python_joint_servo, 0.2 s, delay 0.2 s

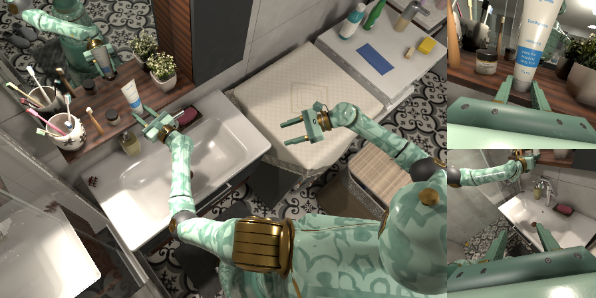R joints 64 12 -79 67 -78 62 -87, 447 85 1226, -19 84 -50, 98 21 -1, 60. L joints 8 33 1 75 106 54 82, 476 616 1209, 57 82 -1, 82 -57 2, 37. Torso joints 618. Camera -90 317 2157, 43 -2 -90, 10 -99 7
right.servo_j([1.113, 0.206, -1.373, 1.164, -1.364, 1.080, -1.517])
right.gripper.move(0.060)
left.servo_j([0.138, 0.572, 0.012, 1.308, 1.843, 0.949, 1.436])
left.gripper.move(0.037)
torso.move(0.618)

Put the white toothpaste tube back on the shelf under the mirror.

right.servo_j([1.113, 0.207, -1.373, 1.165, -1.364, 1.080, -1.516])
left.servo_j([0.140, 0.569, 0.011, 1.308, 1.844, 0.951, 1.432])
left.gripper.move(0.062)
